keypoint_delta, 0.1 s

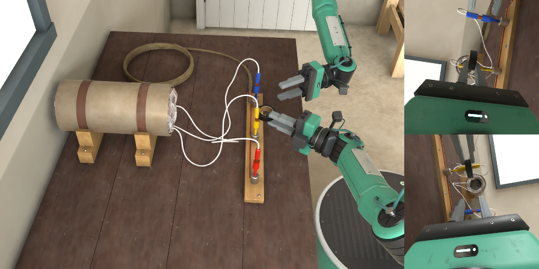R 227 865 1019, -90 2 -43, -2 -100 0, 34. L 186 862 898, -82 0 57, -1 100 -1, 16. Base. Camera 968, -1 72 70, 100 1 0

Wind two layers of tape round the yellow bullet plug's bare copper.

R499500500 L499500500498484498498516498 B500500500
